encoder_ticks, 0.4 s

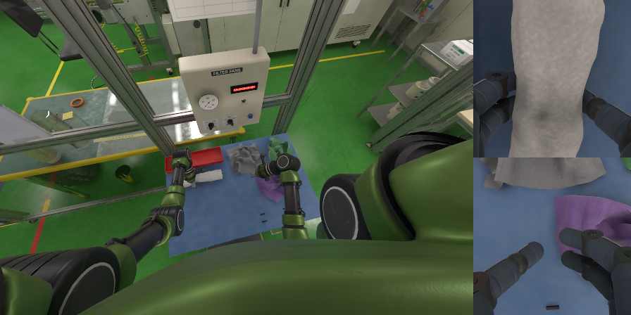R joints 14 -21 121 42 -95 76, 380 -211 970, 26 0 -97, 0 -100 0, 14, tips 0 -16 145, 12 15 146, -12 15 146. L joints -8 15 61 6 -110 7, 489 152 830, 10 -4 -99, -99 0 -10, 34, tips 0 24 143, 12 -27 146, -12 -27 146. Torso joints 787. Base. Camera 96 -15 1773, 45 -11 -88, -23 -97 0
2210,1815,3420,2531,963,2915,14,0,-16,145,12,15,146,-12,15,146,1961,2220,2747,2119,795,2128,34,0,24,143,12,-27,146,-12,-27,146,787,0,0,2048

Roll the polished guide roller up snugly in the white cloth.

2210,1814,3420,2531,963,2915,15,0,-16,145,12,15,146,-12,15,146,1962,2223,2737,2118,795,2128,19,0,-6,129,12,0,137,-12,0,137,787,0,0,2048
